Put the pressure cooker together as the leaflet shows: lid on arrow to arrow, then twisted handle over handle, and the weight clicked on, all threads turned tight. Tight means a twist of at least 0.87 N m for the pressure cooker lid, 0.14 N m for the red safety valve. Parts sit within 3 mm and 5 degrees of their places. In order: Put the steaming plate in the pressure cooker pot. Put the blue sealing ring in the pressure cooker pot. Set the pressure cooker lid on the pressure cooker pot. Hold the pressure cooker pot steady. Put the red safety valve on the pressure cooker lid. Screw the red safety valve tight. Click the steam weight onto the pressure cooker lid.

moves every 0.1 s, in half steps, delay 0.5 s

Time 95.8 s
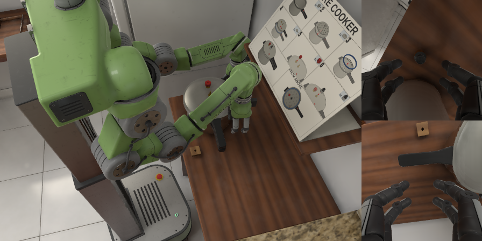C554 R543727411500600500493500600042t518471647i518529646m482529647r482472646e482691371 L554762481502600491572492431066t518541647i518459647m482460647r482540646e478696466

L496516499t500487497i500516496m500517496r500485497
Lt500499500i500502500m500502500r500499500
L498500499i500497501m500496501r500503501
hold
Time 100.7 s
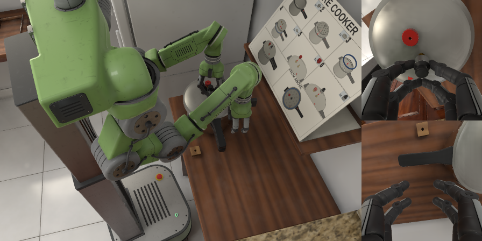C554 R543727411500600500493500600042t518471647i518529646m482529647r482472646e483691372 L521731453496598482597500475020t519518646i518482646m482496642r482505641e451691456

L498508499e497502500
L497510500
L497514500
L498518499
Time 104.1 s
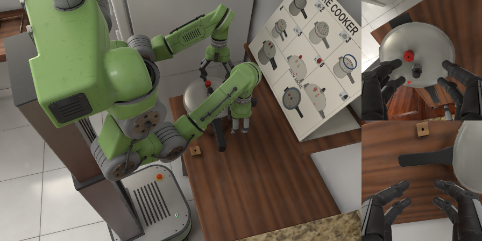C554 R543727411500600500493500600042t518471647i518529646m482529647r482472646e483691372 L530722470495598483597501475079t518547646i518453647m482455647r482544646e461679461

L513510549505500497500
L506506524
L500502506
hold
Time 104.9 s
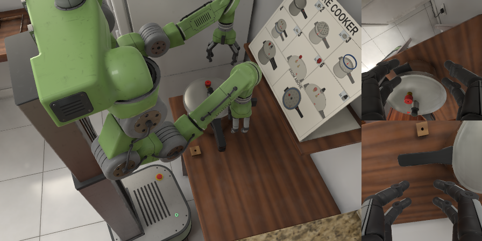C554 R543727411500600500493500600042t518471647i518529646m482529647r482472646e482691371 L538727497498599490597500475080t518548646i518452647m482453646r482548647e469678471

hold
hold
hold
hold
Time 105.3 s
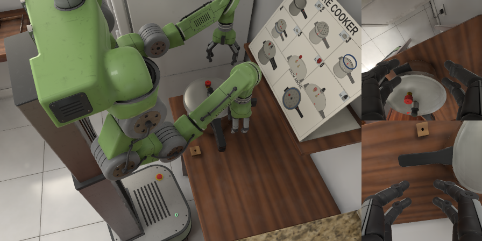C554 R543727411500600500493500600042t518471647i518529646m482529647r482472646e483691371 L537727496498599490597500475080t518548646i518452647m482453646r482548647e469678471

hold
hold
hold
hold
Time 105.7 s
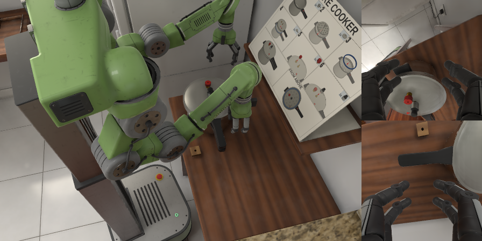C554 R543727411500600500493500600042t518471647i518529646m482529647r482472646e482691371 L537727496498599490597500475080t518548646i518452647m482453646r482548647e469678471

hold
hold
hold
hold
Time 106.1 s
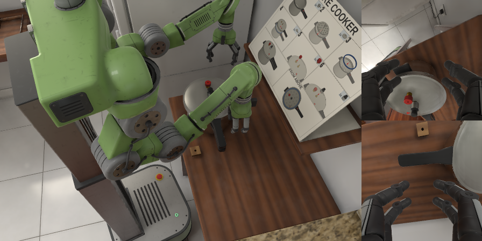C554 R543727411500600500493500600042t518471647i518529646m482529647r482472646e482691371 L537727496498599490597500475080t518548646i518452647m482453646r482548647e469678471

done
